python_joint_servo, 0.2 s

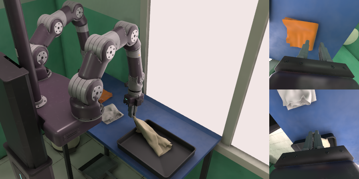R joints -10 37 39 92 4 19 105, 376 -130 84, -13 0 -99, 98 -15 -12, 9. L joints 14 54 16 100 19 11 -27, 426 262 67, 1 -6 -100, -10 99 -6, 35. Torso joints 811. Base. Camera -444 -913 1041, 60 56 -58, 69 -72 1
right.servo_j([-0.170, 0.646, 0.689, 1.602, 0.067, 0.328, 1.827])
right.gripper.move(0.009)
left.servo_j([0.237, 0.941, 0.271, 1.748, 0.330, 0.199, -0.464])
left.gripper.move(0.035)
torso.move(0.811)
base.move(0.000, 0.000, 0.000)

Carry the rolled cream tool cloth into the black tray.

right.servo_j([-0.163, 0.649, 0.694, 1.602, 0.065, 0.315, 1.823])
right.gripper.move(0.006)
